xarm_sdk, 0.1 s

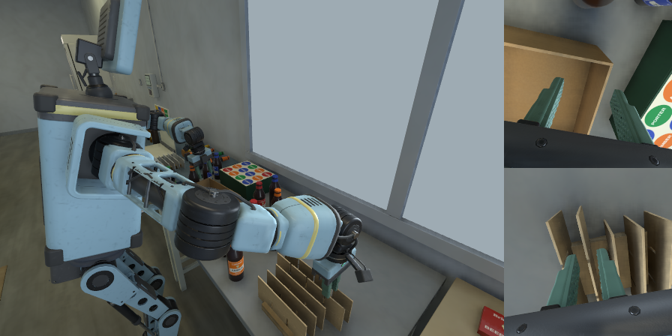R 384 -653 889, -1 -1 -100, -100 -2 1, 22. L 425 138 918, 15 1 -99, 98 12 15, 56. Base. Camera -25 -883 1444, 54 73 -42, 80 -60 -3
right.set_servo_cartesian([383.6, -653.2, 889.2, 179.7, -0.4, -88.9])
right.set_gripper_position(173)
left.set_servo_cartesian([424.9, 137.6, 918.2, 171.2, 0.6, 96.7])
left.set_gripper_position(432)
base.move(0.0, 0.0, 0.0)

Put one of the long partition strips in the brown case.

right.set_servo_cartesian([385.9, -652.9, 870.2, 179.6, -0.4, -89.8])
right.set_gripper_position(176)
left.set_servo_cartesian([425.0, 137.7, 918.4, 171.2, 0.6, 96.7])
base.move(-0.2, 0.1, 0.0)
